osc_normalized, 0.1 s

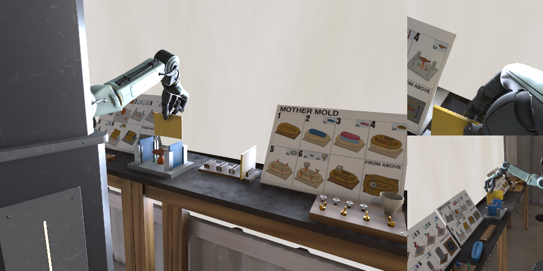R 232 -587 210, 34 5 -94, 25 -97 4, 1, tips 20 45 148, 31 65 150, 8 65 150, -13 52 68. Base. Camera -681 118 402, 69 -69 -23, -70 -71 1

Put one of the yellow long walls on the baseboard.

[0.010, -0.004, -0.035, -0.004, -0.005, -0.013, 1.00, 0.000, 0.000, 0.000, 0.000, 0.000, 0.000, 0.000, 0.000, 0.000, 0.000, 0.000, 0.000, 0.000, 0.000, 0.000]
